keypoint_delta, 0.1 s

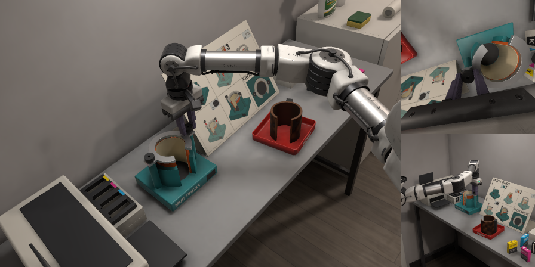R -114 652 763, 1 100 1, -73 1 -68, 27. Base. Camera 816, -8 66 74, 99 12 0

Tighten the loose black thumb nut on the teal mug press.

R500500500481500482520499518 B500500500
